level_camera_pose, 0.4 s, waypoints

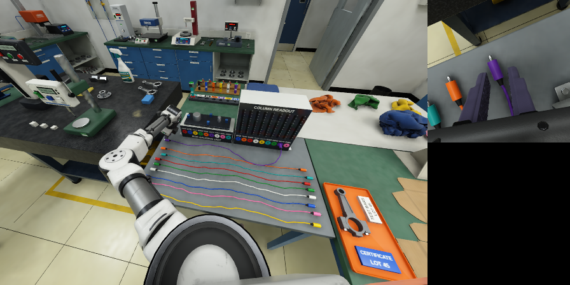R -284 625 624, -38 90 20, 37 -6 93, 24. Base. Camera 677, 0 74 67, 100 0 0
R429656406462590520537494593024 B500500500

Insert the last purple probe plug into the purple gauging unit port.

R427665406459591511522498597024
